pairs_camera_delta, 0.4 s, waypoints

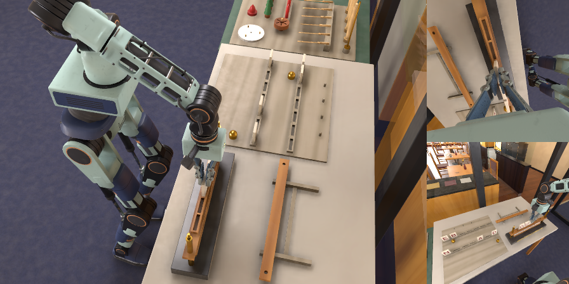R -22 96 1184, -1 63 78, -98 -16 13, 7. Base. Camera 1145, 0 -63 -77

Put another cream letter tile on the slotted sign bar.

position x=+0 y=+0 z=+1 rotation rx=+0.0 ry=+0.4 rz=-0.3 grip=+19
